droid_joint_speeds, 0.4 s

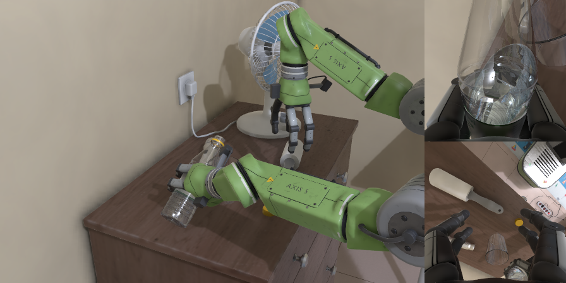R joints 7 1 82 37 103 166 -34, 559 -254 142, 0 0 -100, -64 76 0, 89, tips 19 -53 147, 18 53 147, -18 52 147, -18 -53 146. L joints -18 -5 81 10 26 -28 25, 734 -43 73, 79 -40 -47, -61 -41 -68, 0, tips 19 4 141, 18 -6 142, -18 -6 141, -18 3 141. Torso joints 710. Camera 270 689 593, 42 -80 -43, -89 -46 -2

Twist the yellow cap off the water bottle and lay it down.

[-0.01, -0.02, 0.05, -0.03, 0.00, 0.00, 0.01, 0.29, 0.000, 0.000, 0.000, 0.000, 0.000, 0.000, 0.000, 0.000, 0.000, 0.000, 0.000, 0.000, 0.00, 0.00, 0.00, 0.00, 0.00, 0.00, 0.00, 1.00, 0.000, 0.000, 0.000, 0.000, 0.000, 0.000, 0.000, 0.000, 0.000, 0.000, 0.000, 0.000, 0.000]
